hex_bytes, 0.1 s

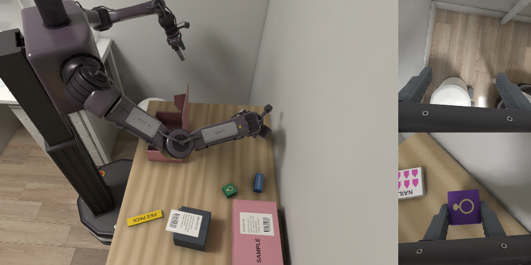R 284 961 775, 40 81 43, 74 0 -68, 41. L -90 919 1304, 36 93 -1, -1 0 -100, 92. Base. Camera 1014, 0 78 62, 100 0 0

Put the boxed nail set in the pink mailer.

8097CE700800800800AC27FF8047FC8008008002A7800800800
